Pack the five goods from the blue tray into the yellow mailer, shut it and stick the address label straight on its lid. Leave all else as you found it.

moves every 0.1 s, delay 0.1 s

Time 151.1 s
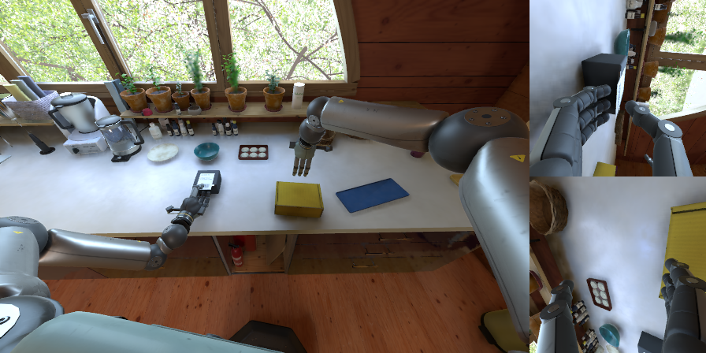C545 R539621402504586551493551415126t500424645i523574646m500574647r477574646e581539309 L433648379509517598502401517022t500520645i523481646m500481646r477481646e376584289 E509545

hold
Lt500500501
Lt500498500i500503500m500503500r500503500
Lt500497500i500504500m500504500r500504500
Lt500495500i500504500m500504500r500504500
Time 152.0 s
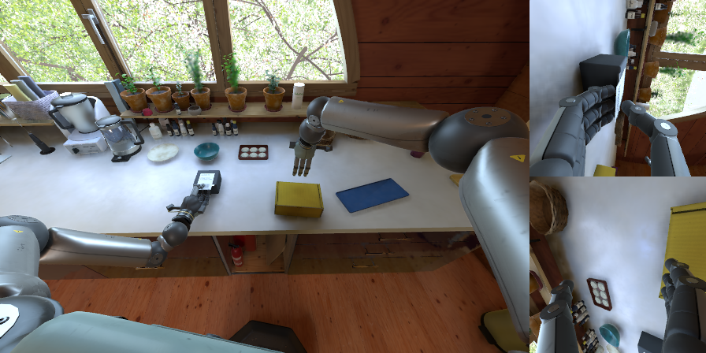C545 R539621402504586551493552415126t500424645i523574646m500574647r477574646e581539309 L433649380509517598502401517009t500514645i523488646m500488646r477488646e376584289 E509545

Lt500496500i500504500m500504500r500504500
Lt500496500i500504500m500504500r500504500
Lt500496500i500505500m500504500r500505500
Lt500496500i500505500m500504500r500505500
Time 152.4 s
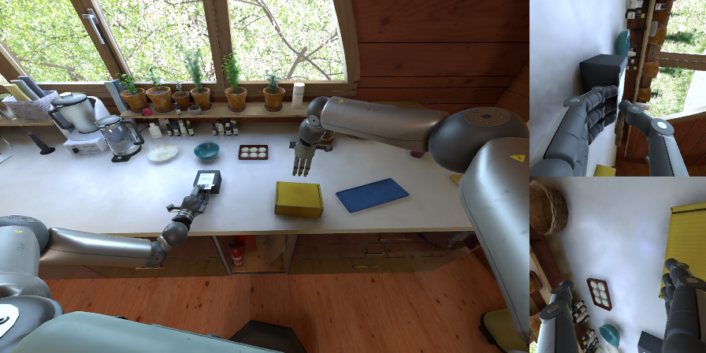C545 R539621402504586551493551415126t500424645i523574646m500574647r477574646e581539309 L433649380509517598502401517000t500510645i523492646m500492646r477492646e376584289 E509545

Lt500499500i500501500m500501500r500501500
Lt500499499
Lt500497499i500500499m500503499r500500499
L501498499498500500500i500501500r500501500
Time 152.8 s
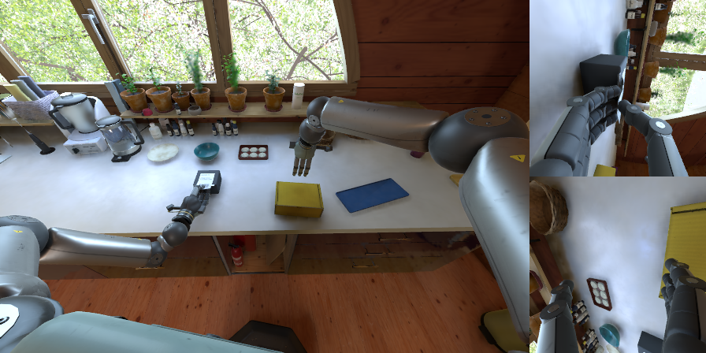C545 R539621402504586551493552415126t500424645i523574646m500574647r477574646e581539309 L433649380509517598502401517000t500509645i523494646m500493647r477494646e376584289 E509545

L501495499495500500500
L501490498493500500500
L501486497490500500500
L502481494490500500500
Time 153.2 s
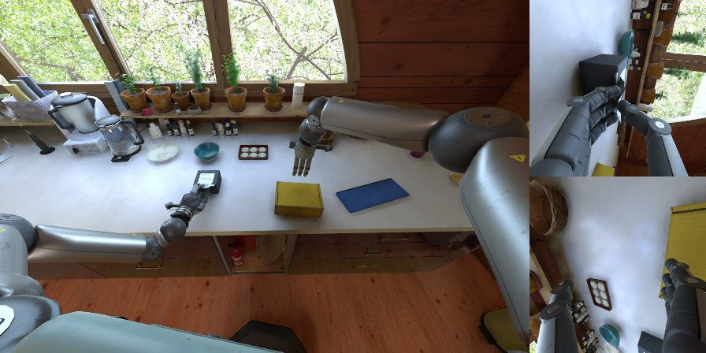C545 R539621402504586551493551415126t500424645i523574646m500574647r477574646e581539309 L433646380509525596502403525000t500508645i523495646m500492648r477495646e374580288 E509545

L502474490492500500500m500505498
L507471489494500500500m500503499
L517474490496501500500
L530481492497501500500
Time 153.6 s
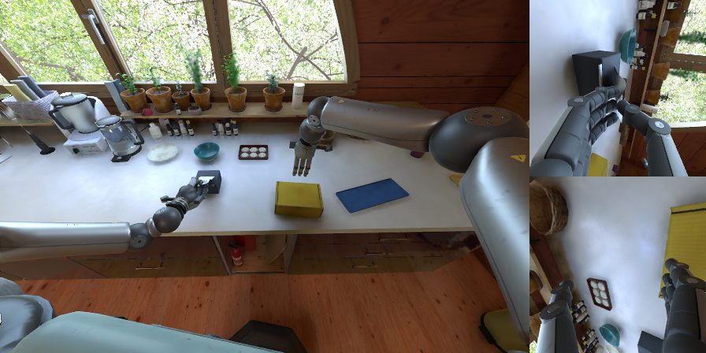C545 R539621402504586551493552415126t500424645i523574646m500574647r477574646e581539309 L435636377509536593501407536000t500507645i523495646m500492647r477495646e368570282 E509545

L544489494498501500500
L553495494499502500500e523515532
L556497493499502500500e529516536
L556496494499502500500e533517536
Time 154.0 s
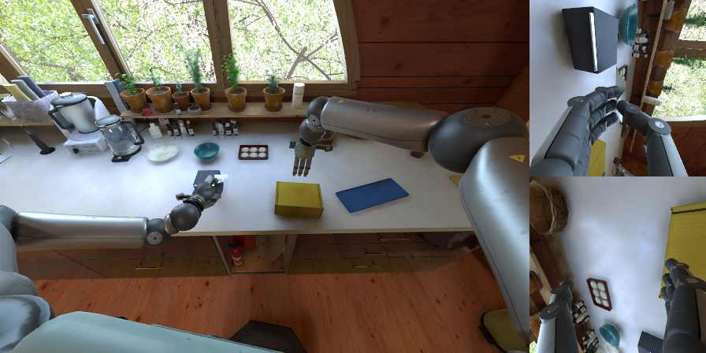C545 R539621402504586551493551415126t500424645i523574646m500574647r477574646e581539309 L454632374511539592502408539000t500507645i523495646m500492648r477495646e372573289 E509545

L555496493e537518535
R501499498 L554496493499501500500e541518534
L555497493499502500500e544515532
L555497493
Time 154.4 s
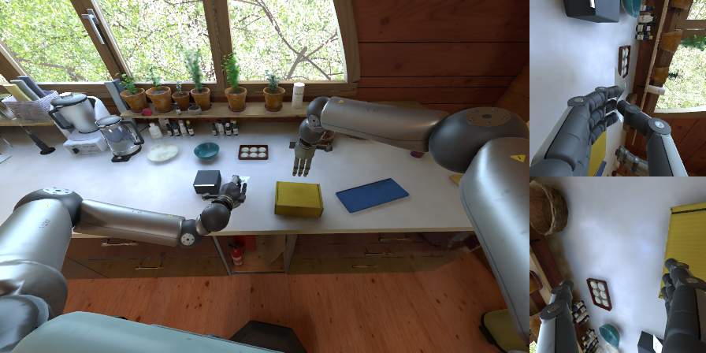C545 R539621402504586551493551415126t500424645i523574646m500574647r477574646e581539309 L478631372514540591503409540000t500507645i523495646m500492648r477495646e388580305 E509545

L554497493499501500500
L556496493499502501500
L555496492
L555496492499502500500
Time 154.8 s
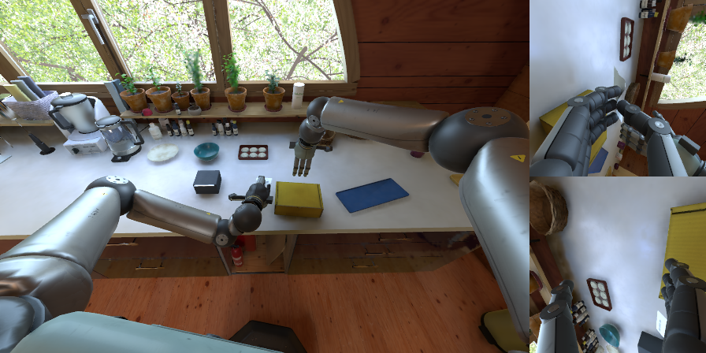C545 R539621402504586551493551415126t500424645i523574646m500574647r477574646e580539309 L502630370516542590504409541000t500507645i523495646m500492648r477495646e410584317 E509545

L554497492
L552499492499502500500
L552499492
L541507492499501500500
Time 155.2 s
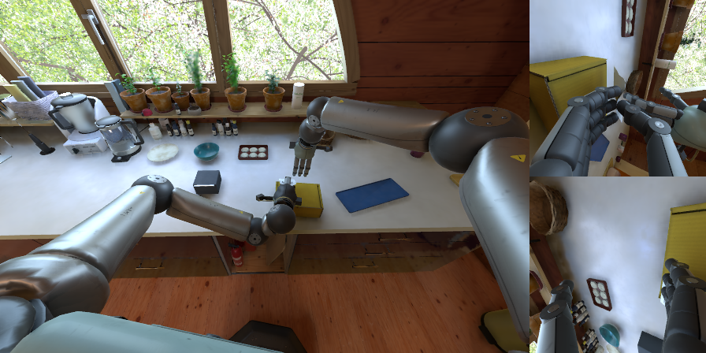C545 R539621402504586551493551415126t500424645i523574646m500574647r477574646e580539309 L525629368518543589505410543000t500507645i523495646m500492648r477495646e430588322 E509545

L525514492
L511519493
L504518495500501499500e503517491
L500512497e500515492
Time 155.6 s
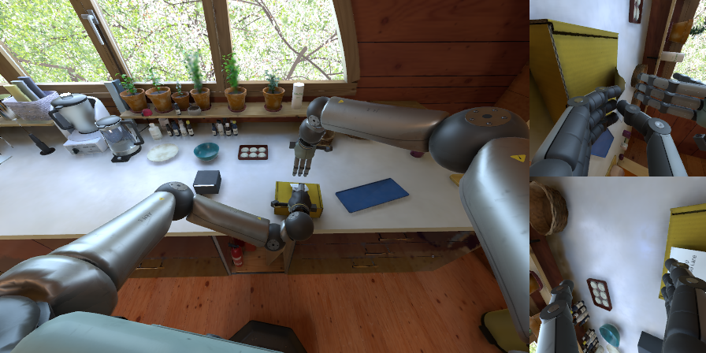C545 R539621402504586551492552415126t500424645i523574646m500574647r477574646e580539309 L535636365518543588505410543000t500507645i523495646m500492648r477495646e442593321 E509545

L499506497
hold
hold
hold
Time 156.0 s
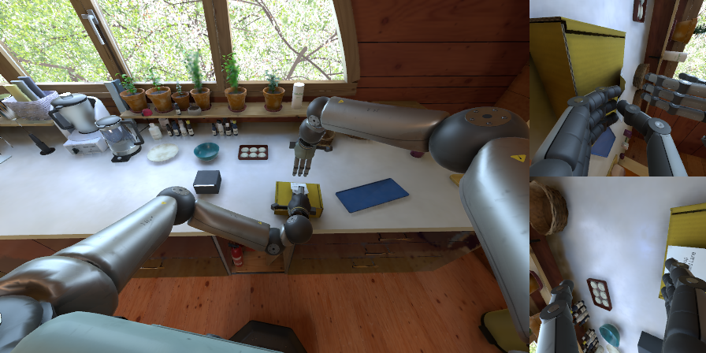C545 R539621402504586551493552415126t500424645i523574646m500574647r477574646e580539309 L535639365519543588505410543000t500507645i523495646m500492648r477495646e442596319 E509545

hold
hold
L498499498
hold
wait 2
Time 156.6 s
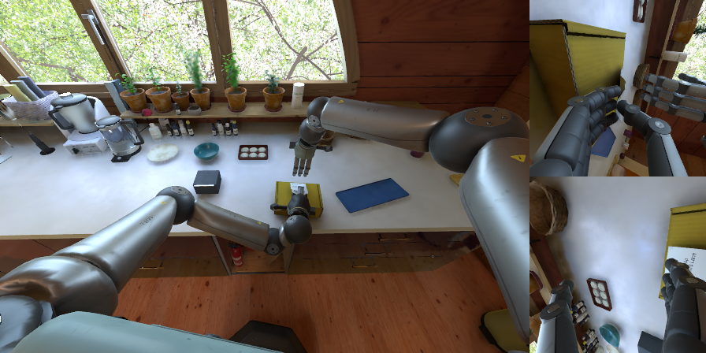C545 R539621402504586551493552415126t500424645i523574646m500574647r477574646e580539309 L535639365519543588505410543000t500507645i523495646m500492648r477495646e442595319 E509545

R500506497
R499515494 L499499497
R499524492
R499527492 L500499496
R500524494
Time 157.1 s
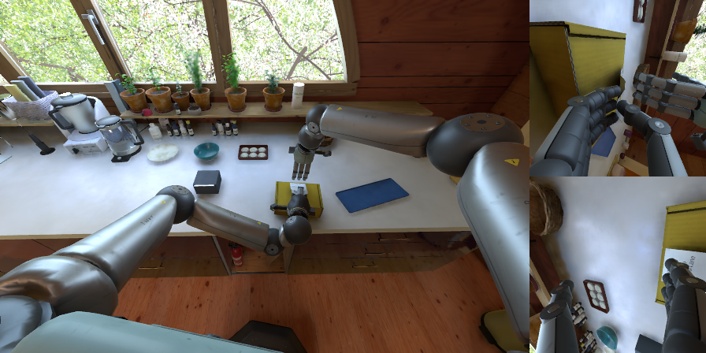C545 R539627400504586551492551415126t500424645i523574646m500574647r477574646e581542309 L535639365519543588505410543000t500507645i523495646m500492648r477495646e442595320 E509545

R500517497
R500512499
R499509499 Lm500502499
R499504499 Lt500499500m500501500
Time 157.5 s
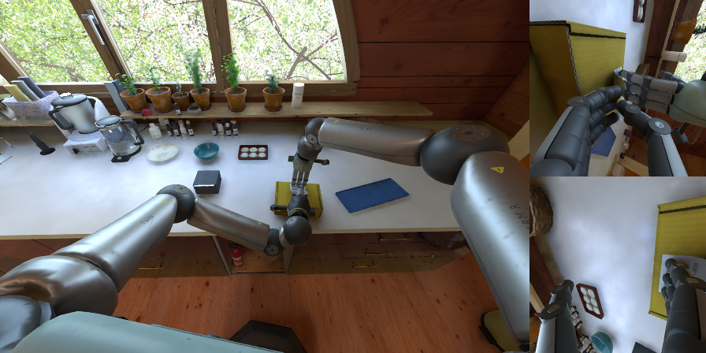C545 R539635399504586551492551414126t500424645i523575646m500574647r477574646e581547310 L535639364519543588505410543000t500507645i523495646m500492648r477495646e442594320 E509545

R499498498 Lt500501500m500500499
R499494492502501500500 Li500499500r500499500
R498493485 Lt500502500i500498500m500499500r500498500
R499498485 Lm500498500
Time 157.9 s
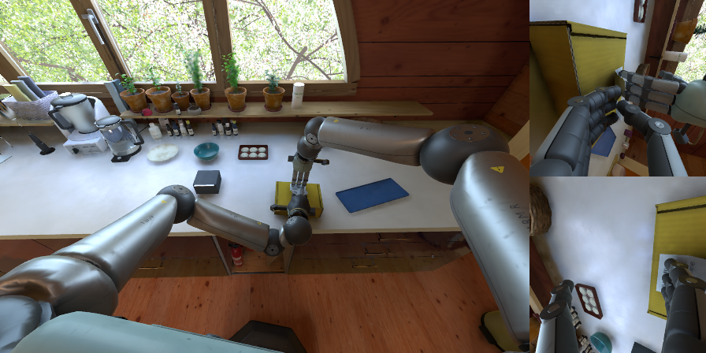C545 R539635398504586550492551414126t500424645i523574646m500574647r477574646e582546309 L535639364519544588505410543000t500508645i523495646m500492647r477495646e442595320 E509545

R499506491 Lt500504500i500496500m500496500r500496500
R499510496 Lt500507500i500492500m500493499r500492500
R499510499 Lt500507500i500492500m500492499r500492500
Lm500494498
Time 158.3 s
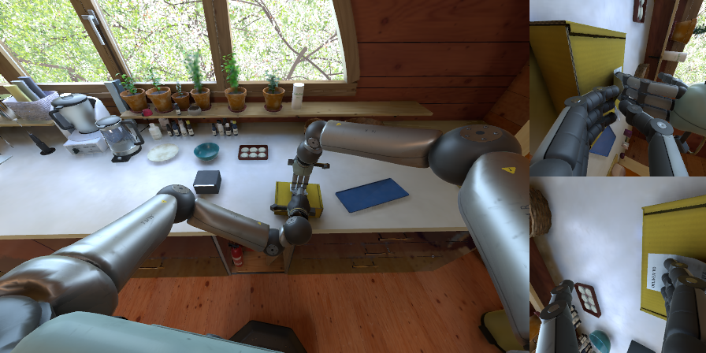C545 R538635394505586551492552415126t500424645i523573647m500573647r477573647e584546309 L535639364519543588505410543006t500511645i523491646m500487648r477491646e442595320 E509545

Rm500502499r500501500
R500509499 Lm500500498
Ri500503499 Lm500502499
Lm500503499
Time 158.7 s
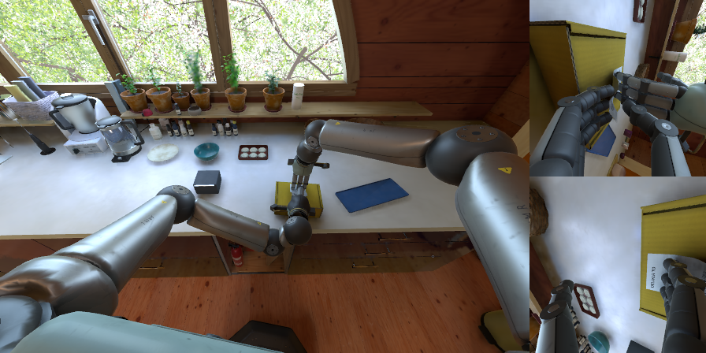C545 R538636395504587550492550414126t500424645i523572647m500572647r477573647e583546309 L535639365519543588505410543018t500516645i523485646m500481646r477486646e442595320 E509545

Rm500503498r500503499 L499498497m500504499
Ri500504499m500504498 L499498496
L499498495m500505499
Ri500504499m500504499r500503499 L499498493
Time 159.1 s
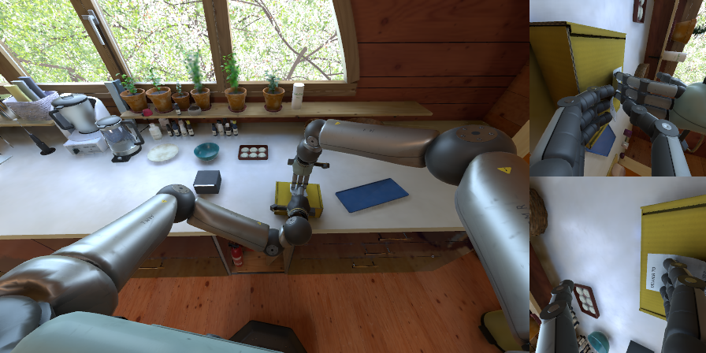C545 R538636395504587549492550414126t500424645i523573647m500573647r477573647e583546309 L535639364519543588505410543017t500516645i523485647m500482647r477485647e443594321 E509545

Rr500503499 L500498491m500505499
Ri500503499 L500498491m500506498
L500498491
L500498491m500506498
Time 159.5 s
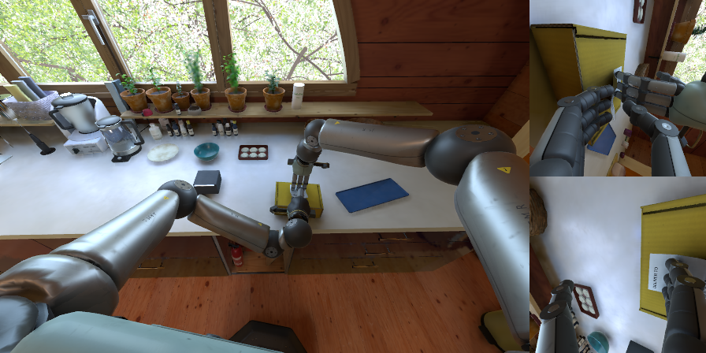C545 R538636394505587549492549413126t500424645i523576646m500576646r477576646e583546309 L534638362519543588505410543016t500516645i523485647m500483648r477485647e444591322 E509545

Rr500499500 L499497492m500504499
Ri500499500m500499500 Lm500499500
Rm500499501r500498501 L500500498m500498501
hold
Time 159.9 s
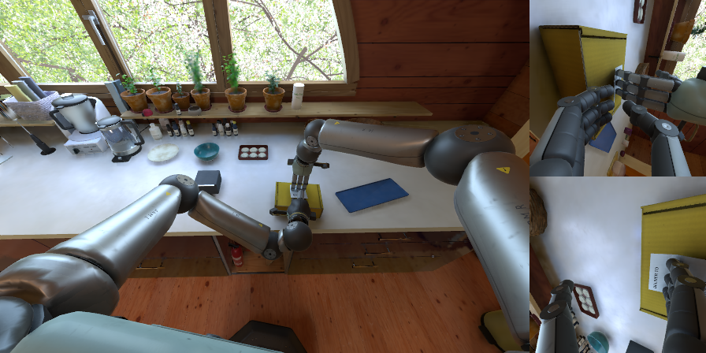C545 R538636395505587549492549413126t500424645i523576646m500576646r477576646e583546310 L534637360519543588505410543011t500516645i523485647m500488646r477485647e446588324 E509545

Ri500499500m500499501r500498501 Lm500498501
Lm500499500
Ri500498501m500498501
Rr500497501
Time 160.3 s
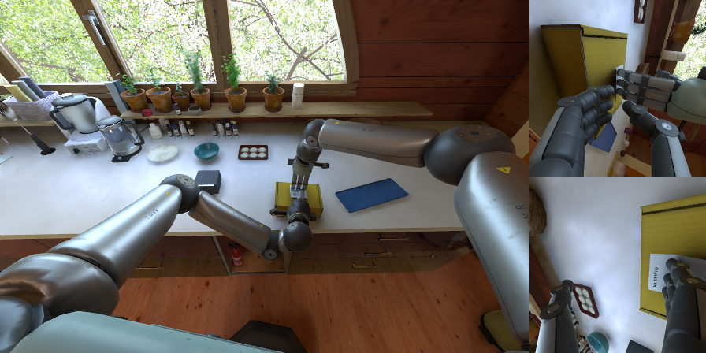C545 R538636395504587549492549413126t500424645i523575646m500575646r477575646e583546310 L534638360519543588505410543013t500516645i523485647m500485647r477485647e446588324 E509545

L500500501
Ri500498501m500498500
hold
Rm500497500
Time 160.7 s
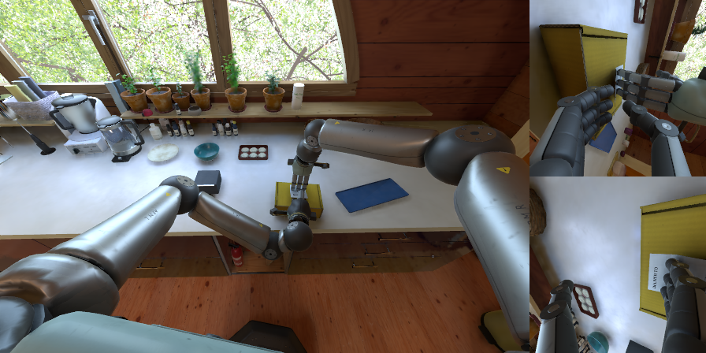C545 R538636394504587549492549413126t500424645i523575646m500575646r477573647e583546310 L535638360519543588505410543013t500516645i523485647m500485646r477485647e446589324 E509545

Ri500497501m500497501
hold
Rm500501500r500499500
Rr500500499
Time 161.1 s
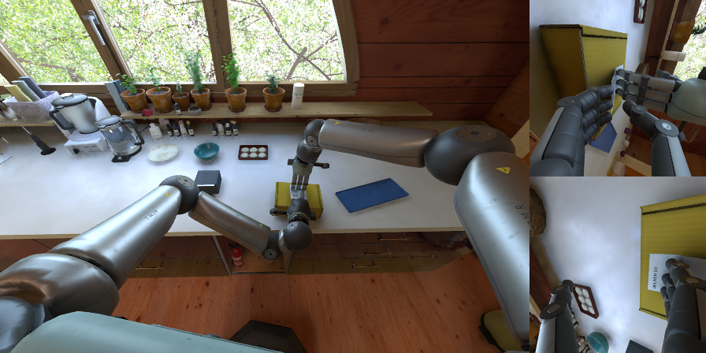C545 R538636394504587549492549413126t500424645i523575646m500573647r477573647e583546310 L534638360519543588505410543013t500516645i523485647m500485646r477485647e446589324 E509545

Ri500496502r500501500
L500499497498500501500
R501507500m500502500 L500498493495500501500
R500506499i500495502 L499495488491500502500
R500505498 L498493483487501503500t500501500i500499500m500499500r500499500
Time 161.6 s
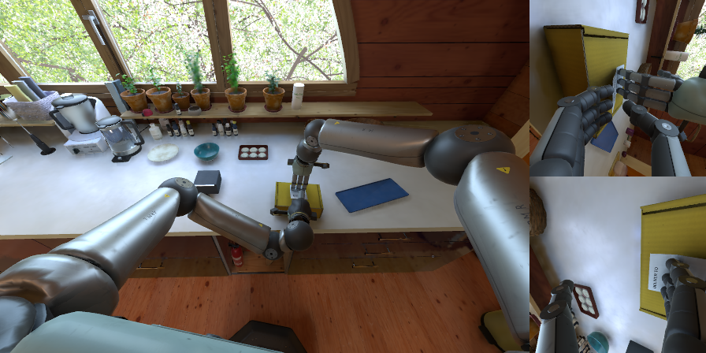C545 R538636394504587549492549413126t500424645i523575646m500573647r477573647e583546309 L535637358519547586506412546013t500516645i523485647m500485646r477485647e444591322 E509545

L487500486488501503500t500504500i500496500m500496500r500496500
Rm500503499 L472512494493501503500t500508500i500492500m500492500r500492500
R500505499503499499500r500502499 L467518501497501503500
Rm500504498 L469520505499501502500
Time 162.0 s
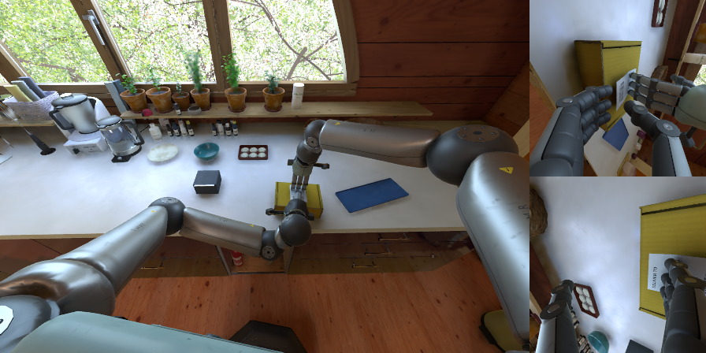C545 R538635394504587550492550414126t500424645i523574647m500572648r477573647e583546309 L528639353517561578511421560019t500519645i523482647m500482646r477482646e434603315 E509545

R500505498 L481516508501501501500
R500505496502500500500m500505498 L493512510
R500505491r500503499 L499507507
R500505486m500506497r500504498 L500503503e501512489
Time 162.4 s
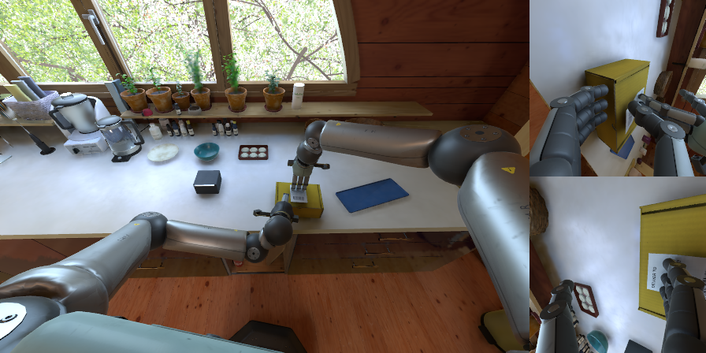C545 R538635393505586550493550414126t500424645i523572648m500572647r477572647e585546309 L520646357517561577513421560029t500524645i523477647m500477647r477477647e425609308 E509545

R499505483i500502500r500505498
R499506481i500503499m500510496r500507497
R499506482i500505498m500510496r500507497
R499505482i500507497r500506497
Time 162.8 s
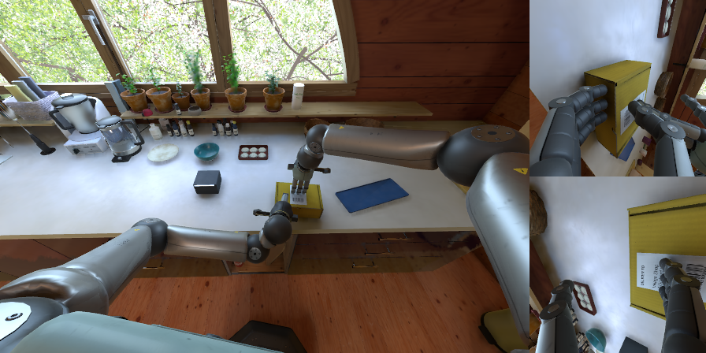C545 R538636388504586551492551414126t500424645i523568649m500572647r477572647e588546308 L520647358517562577513421560029t500524645i523476646m500477647r477477647e425611306 E509545

R499505482i500507497m500508497r500505498
R499504482i500507497m500508497 Li500502500
R499503483e503498499 L500499499
R499500485i500505498r500501500 L499499497
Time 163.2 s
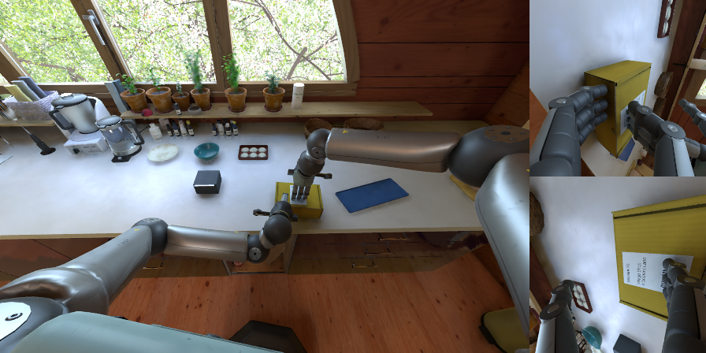C545 R537636381504586551493551414126t500424645i523573647m500574646r477577645e591545307 L520647358517562577513421560029t500524645i523476646m500477647r477477647e425611306 E509545

R503488490 L495495490
R510473496i500499501m500504498r500497502 L489489480
R523465501i500497501m500497501 L480484479500500500500
R536467503m500494502r500496501 L474481483i500499500
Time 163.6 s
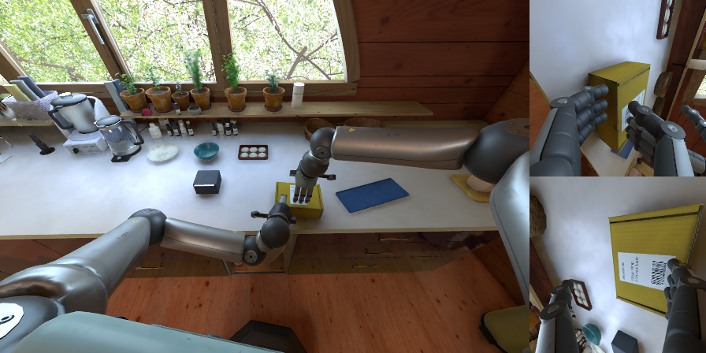C545 R539630376504586551493551415126t500424645i523577645m500580644r477578645e594540304 L517645353517561577513421560029t500524645i523478646m500477647r477477647e424604311 E509545

R542469503 L472479486
R542471504r500499500 L473479488
R534476504 L478483490
R522484502m500499501e511492490 L485488493
